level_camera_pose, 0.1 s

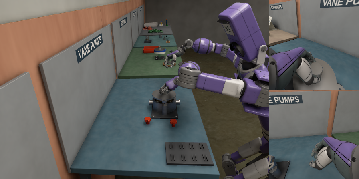R 235 506 1492, -28 82 -50, -88 0 48, 14, tips 15 32 124, 23 61 125, 7 61 125, -10 41 66. L 158 567 1188, -42 79 46, 74 0 68, 42, tips 14 -17 124, 23 -74 125, 5 -74 125, -11 -43 56. Base. Camera 698, -3 42 91, 100 6 0
R559626623472582450412500548014t500500500i500500500m500500500r500500500 L539642547458579546574500568042t500500500i500500500m500500500r500500500 B500500500

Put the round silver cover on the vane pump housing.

Rm500501500 L539643547458579546574500568027t506457484i498523493m500521492
